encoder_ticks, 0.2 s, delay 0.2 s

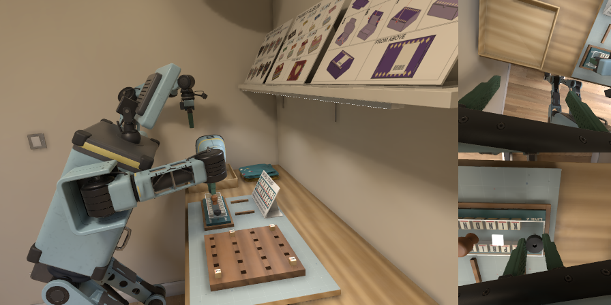R joints 125 -8 -89 84 95 -90 -101, 411 135 83, 0 0 -100, -23 97 0, 26. L joints 37 134 16 104 139 -98 21, 357 394 352, 0 0 -100, 0 -100 0, 110. Torso joints 367. Base. Camera 326 -1093 554, 14 96 -24, 98 -16 -8
3470,1952,1031,3004,3130,1022,900,26,2471,3574,2226,3236,3629,938,2290,110,367,0,0,2048

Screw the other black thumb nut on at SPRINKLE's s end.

3473,1952,1007,2998,3144,1042,1481,18,2466,3572,2223,3243,3625,946,2293,110,372,0,0,2048
